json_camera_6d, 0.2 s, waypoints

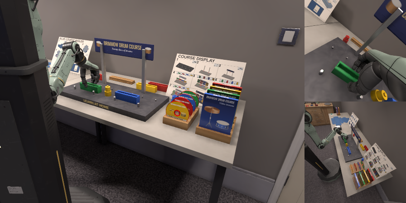R -391 -114 1208, -4 91 41, 47 -35 81, 45, tips 20 24 148, 31 87 150, 8 88 149, -14 48 80. Base. Camera 485, 4 -91 -41
{"arm": {"position": [-0.391, -0.114, 1.208], "rotation": [-0.881, -0.222, 0.418, 0.472, -0.347, 0.810], "gripper": 0.045, "thumb": [0.020, 0.024, 0.148], "index": [0.031, 0.087, 0.150], "middle": [0.008, 0.088, 0.149], "ring": [-0.014, 0.048, 0.080]}, "base": [0.000, 0.000, 0.000]}

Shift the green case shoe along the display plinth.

{"arm": {"position": [-0.392, -0.105, 1.213], "rotation": [-0.880, -0.231, 0.414, 0.473, -0.350, 0.809], "gripper": 0.030, "thumb": [0.020, 0.030, 0.148], "index": [0.031, 0.076, 0.150], "middle": [0.008, 0.079, 0.149], "ring": [-0.014, 0.048, 0.080]}, "base": [0.000, 0.000, 0.000]}
